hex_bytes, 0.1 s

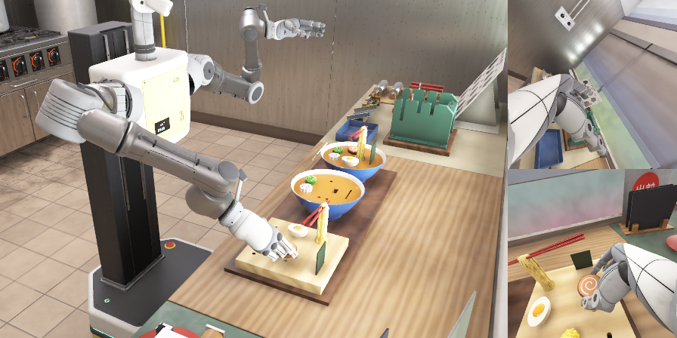R 77 685 928, 54 74 40, 57 3 -82, 32, tips 13 16 134, 17 82 135, 7 47 71, -11 45 63. L 218 344 1771, 83 10 -55, -56 3 -83, 104, tips 9 10 133, 25 -112 135, 6 -113 135, -11 -113 131. Base. Camera 762, 0 46 89, 100 0 0

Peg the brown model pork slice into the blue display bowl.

8B17757E7800800800D438008008008008008008008077F48008077F3800800800800800800000800800800800800800800800800800800800800800800
